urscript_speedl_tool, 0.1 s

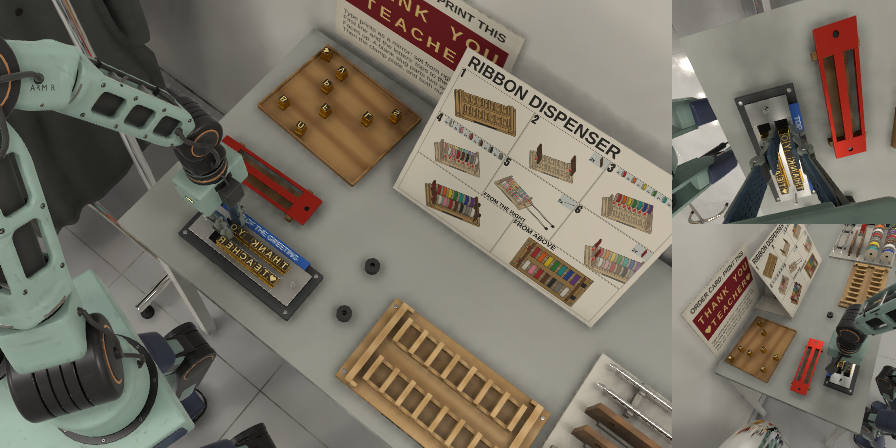R -148 1078 458, 9 99 -6, 62 0 79, 18. Camera 1129, 3 92 39, 100 -3 0

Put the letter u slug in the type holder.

speedl(in_tool([-0.005, 0.001, -0.048, 0.00, 0.00, 0.00]), a=5)
rq_move(221)
